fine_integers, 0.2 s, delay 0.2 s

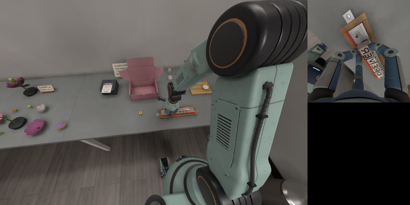R 361 61 54, -2 1 -100, 51 -86 -2, 18, tips 0 -6 147, 31 18 148, -7 5 146. Base. Head -6 57. Camera 41 203 700, 54 -5 -84, -10 -100 0
36133,6058,5372,-30127,-8263,189,1778,0,-608,14661,3059,1845,14812,-728,507,14612,0,0,0,-978,10017

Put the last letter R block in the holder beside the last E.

36049,6069,4484,-30067,-8204,334,335,0,-338,14498,2761,1610,14764,-487,260,14516,7,-9,0,-973,10018
